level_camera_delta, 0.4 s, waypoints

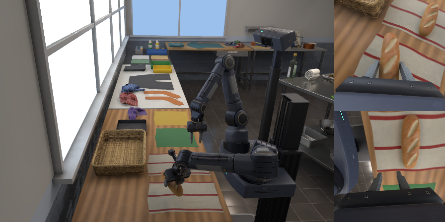R 188 798 1437, 0 100 0, -100 0 -8, 41. L 43 821 1070, -20 86 46, 92 0 40, 57. Base. Camera 905, 1 39 92, 100 -2 0

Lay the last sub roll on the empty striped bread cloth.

R500500500 L563513503500530500498
